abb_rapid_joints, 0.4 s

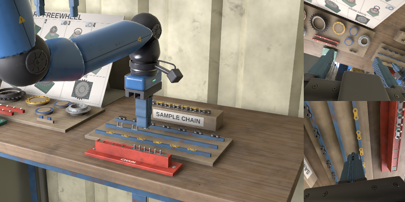R joints 23 9 90 1 -99 -104, 464 -373 56, 1 2 -100, -99 16 0, 3. L joints -28 50 65 0 -115 28, 617 -67 293, 0 0 -100, 0 -100 0, 94. Torso joints 805. Base. Camera -433 -677 420, 91 29 -31, 30 -95 0
T_ROB_R: MoveAbsJ [22.9,9.2,89.8,1.1,-98.8,-103.7], vmax, fine, tool0;
T_ROB_R: g_MoveTo 2.8;
T_ROB_L: MoveAbsJ [-27.8,50.3,64.6,0.0,-115.0,27.8], vmax, fine, tool0;
T_ROB_L: g_MoveTo 94.0;
Set_torso [805.5];
Set_base [0.0,0.0,0.0];

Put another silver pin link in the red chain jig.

T_ROB_R: MoveAbsJ [29.8,-2.9,103.8,4.3,-102.2,-109.4], vmax, fine, tool0;
T_ROB_R: g_MoveTo 0.0;
T_ROB_L: MoveAbsJ [-27.8,50.5,64.3,0.0,-114.8,27.8], vmax, fine, tool0;
Set_base [0.1,0.0,0.0];
